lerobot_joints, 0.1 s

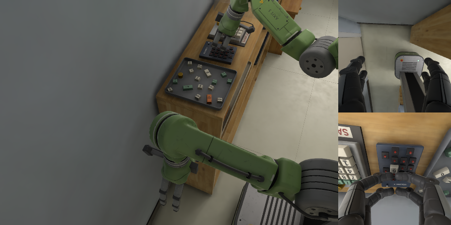R joints 21 -6 33 91 144 126 20, 510 -325 42, 31 4 -95, -11 99 0, 2, tips 18 -9 130, 18 9 130, -18 9 130, -18 -9 130. L joints 7 -33 74 72 120 148 -158, 419 242 63, 0 0 -100, 0 -100 0, 126, tips 18 74 147, 18 -74 147, -18 -74 147, -18 74 147. Torso joints 757. Base. Camera 284 452 749, 31 -48 -82, -90 -43 -9
{"right_j1.pos": 21.4, "right_j2.pos": -6.4, "right_j3.pos": 33.2, "right_j4.pos": 90.7, "right_j5.pos": 144.1, "right_j6.pos": 126.4, "right_j7.pos": 20.5, "right_grip.pos": 1, "right_thumb_x.pos": 18.4, "right_thumb_y.pos": -8.7, "right_thumb_z.pos": 130.1, "right_index_x.pos": 18.4, "right_index_y.pos": 8.8, "right_index_z.pos": 129.8, "right_middle_x.pos": -18.4, "right_middle_y.pos": 8.6, "right_middle_z.pos": 130.2, "right_ring_x.pos": -18.4, "right_ring_y.pos": -8.6, "right_ring_z.pos": 130.2, "left_j1.pos": 7.5, "left_j2.pos": -33.4, "left_j3.pos": 74.4, "left_j4.pos": 71.8, "left_j5.pos": 119.5, "left_j6.pos": 148.3, "left_j7.pos": -157.9, "left_grip.pos": 100, "left_thumb_x.pos": 18.4, "left_thumb_y.pos": 74.0, "left_thumb_z.pos": 146.6, "left_index_x.pos": 18.4, "left_index_y.pos": -74.1, "left_index_z.pos": 146.5, "left_middle_x.pos": -18.4, "left_middle_y.pos": -74.1, "left_middle_z.pos": 146.5, "left_ring_x.pos": -18.4, "left_ring_y.pos": 74.1, "left_ring_z.pos": 146.5, "t1.pos": 757.4, "forward.pos": 0.0, "left.pos": 0.0, "turn_left.pos": 0.0}

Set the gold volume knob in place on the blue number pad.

{"right_j1.pos": 21.3, "right_j2.pos": -6.2, "right_j3.pos": 33.0, "right_j4.pos": 90.5, "right_j5.pos": 144.2, "right_j6.pos": 126.1, "right_j7.pos": 20.7, "right_grip.pos": 5, "right_thumb_x.pos": 18.4, "right_thumb_y.pos": -11.7, "right_thumb_z.pos": 131.2, "right_index_x.pos": 18.4, "right_index_y.pos": 11.8, "right_index_z.pos": 130.8, "right_middle_x.pos": -18.4, "right_middle_y.pos": 11.6, "right_middle_z.pos": 131.2, "right_ring_x.pos": -18.4, "right_ring_y.pos": -11.6, "right_ring_z.pos": 131.2, "left_j1.pos": 7.5, "left_j2.pos": -33.3, "left_j3.pos": 74.3, "left_j4.pos": 71.8, "left_j5.pos": 119.6, "left_j6.pos": 148.3, "left_j7.pos": -157.9, "left_grip.pos": 100, "left_thumb_x.pos": 18.4, "left_thumb_y.pos": 74.0, "left_thumb_z.pos": 146.6, "left_index_x.pos": 18.4, "left_index_y.pos": -74.1, "left_index_z.pos": 146.5, "left_middle_x.pos": -18.4, "left_middle_y.pos": -74.1, "left_middle_z.pos": 146.5, "left_ring_x.pos": -18.4, "left_ring_y.pos": 74.1, "left_ring_z.pos": 146.5, "t1.pos": 757.4, "forward.pos": -0.1, "left.pos": 0.0, "turn_left.pos": 0.0}
